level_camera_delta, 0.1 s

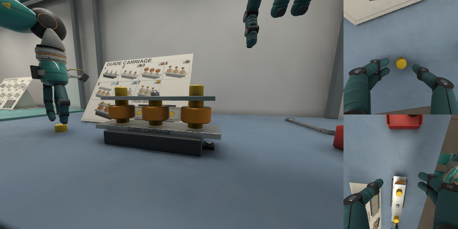R 150 -114 212, 1 100 -1, -14 -1 -99, 75, tips 0 -47 146, 12 45 147, -12 46 147. L -322 56 350, -2 100 3, 81 4 -59, 48, tips 0 33 145, 12 -32 147, -12 -32 147. Base. Camera 99, 0 14 99, 100 0 0

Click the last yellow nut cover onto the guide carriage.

R500500500500500500499t500499500i500501500m500500500 L501515499500500500490t500496500i500504500m500504500
